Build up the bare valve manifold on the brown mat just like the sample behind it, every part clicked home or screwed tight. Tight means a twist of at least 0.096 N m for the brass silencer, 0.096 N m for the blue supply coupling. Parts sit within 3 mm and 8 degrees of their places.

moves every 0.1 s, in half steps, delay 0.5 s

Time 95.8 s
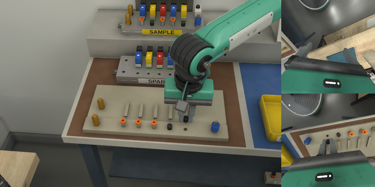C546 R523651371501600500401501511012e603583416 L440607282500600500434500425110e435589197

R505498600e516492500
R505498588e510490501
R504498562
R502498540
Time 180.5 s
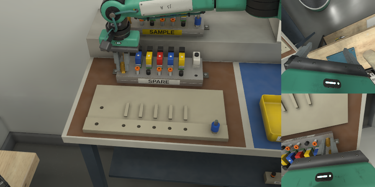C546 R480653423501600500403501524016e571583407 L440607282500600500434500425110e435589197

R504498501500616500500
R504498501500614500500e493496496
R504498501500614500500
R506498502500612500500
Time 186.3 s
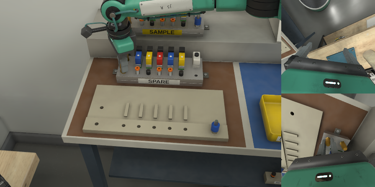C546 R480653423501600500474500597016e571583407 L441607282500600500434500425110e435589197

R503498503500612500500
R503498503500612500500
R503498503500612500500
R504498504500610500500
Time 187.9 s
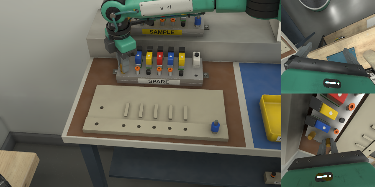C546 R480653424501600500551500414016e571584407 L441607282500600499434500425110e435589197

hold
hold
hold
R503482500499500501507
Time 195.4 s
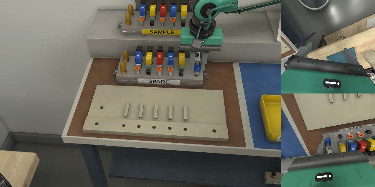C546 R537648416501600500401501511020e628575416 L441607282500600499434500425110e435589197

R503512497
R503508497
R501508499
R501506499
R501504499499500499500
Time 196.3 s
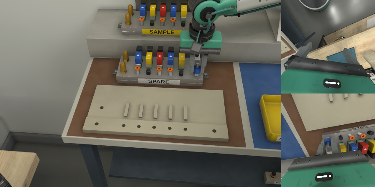C546 R536651416501600500401501511020e627576416 L441607282500600499434500425110e435589197

R501500499500586500500
R501500499500604500500e494502500
R501500499500606500500
R501500499500606500500
R501500499500606500500e494504500
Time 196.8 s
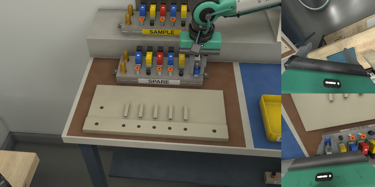C546 R536652416501600500401501511020e627577416 L441607282500600499434500425110e435589197

R501500499500606500500
R501500499500606500500
R501500499500606500500e494504500
R501500499500606500500
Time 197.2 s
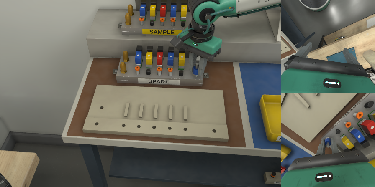C546 R536652416501600500431501572020e627577416 L441606282500600499434500425110e435589197

R500500500500606500500
R500500500500606500500e496498502
R500500500500604500500
R500500500500606500500
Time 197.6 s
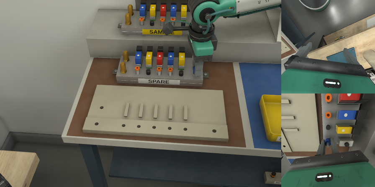C546 R536652416501600500502500600020e627578416 L441607282500600499434500425110e435589197

R500500500500606500500
R501500501500606500500
R501500501500604500500e494502500
R501500501500606500500
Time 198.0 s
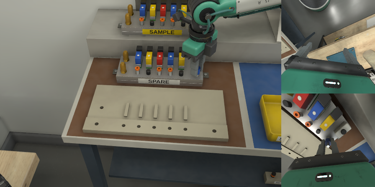C546 R536652416501600500572499569020e627578416 L441607282500600499434500425110e435589197

R503500500500606500500
R503500500500606500500
R503500500500606500500e494502500
R503500500499598499515
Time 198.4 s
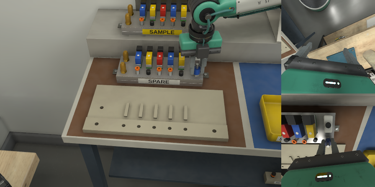C546 R536652416501600500600499498020e628579416 L441606282500600500434500425110e435590197

R503500500499562499510
R501500499500524500500
hold
R501498499500492500500
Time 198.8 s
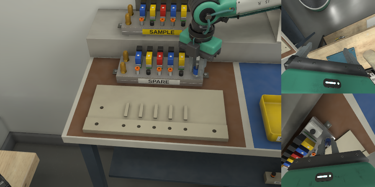C546 R536652416501600500569499428020e628580416 L441607282500600499434500425110e435589197

R501498499500452500500
R501498499500410500500
R501498499500392500500e493490502
R501498499500388500500
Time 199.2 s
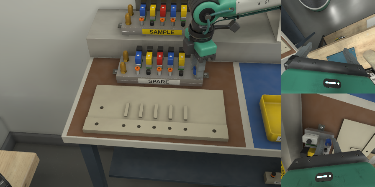C546 R536652416501600499528499404030e628580416 L441607282500600499434500425110e435589197

R501496499501388501500
R501498499501388501500
R501498499499388501500
R501498499499388501500e494498500
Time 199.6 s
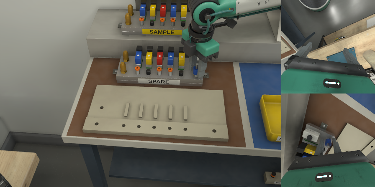C546 R536652416501600499558499419030e628580416 L441607282500600499434500425110e435589197

R501498499500388500500
R501500499501388501500
R501500499500388500500e496494502
R501498499500390500500
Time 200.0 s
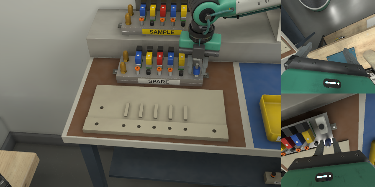C546 R536652416501600500599499489030e628579416 L441607282500600499434500425110e435589197

R501496499500388500500
R501498499499386501500
R503498500499388501500e497498500
R503498500500388500500
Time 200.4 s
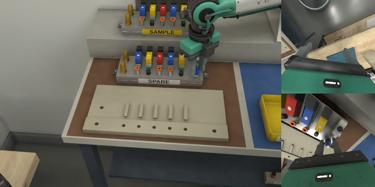C546 R536652416501600500581499558030e627579416 L441607282500600499434500425110e435589197

R501498499501388501500
R500500497500388500500e496494502
R501498499500388500500
R501498499500386500500
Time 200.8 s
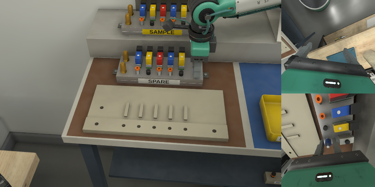C546 R536652416501600499502501600030e627578416 L441607282500600499434500425110e435590197

R501498499499386501500
R501498499499388501500e494498500
R501498499500388500500
R501498499500388500500
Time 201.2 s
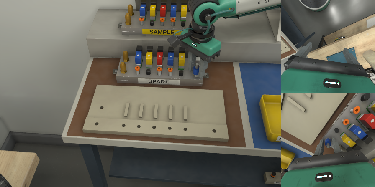C546 R536652416501600500427501569030e627577416 L441607282500600499434500425110e435589197

R501498499500388500500
R501498499500388500500e496492502
R501500499500388500500
R501496499500396500500
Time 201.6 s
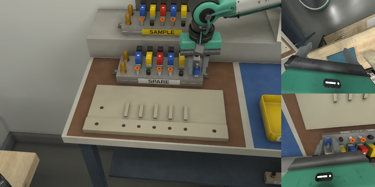C546 R536652416501600499400501491030e627577416 L441606282500600499434500425110e435589197

R501496499500434500500
hold
R501500499500496500500
R501498499500500500471
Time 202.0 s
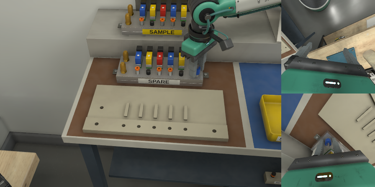C546 R536653416501600499439500421030e627576416 L441607282500600499434500425110e435589197

hold
hold
hold
hold
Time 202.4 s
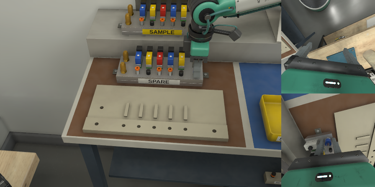C546 R536652416501600500485500401030e627576416 L441607282500600499434500425110e435590197

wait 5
R501496499501546501500
R501496499501592501500
R501496499500610500500e497500500
R501496499500612500500
R501496499500612500500
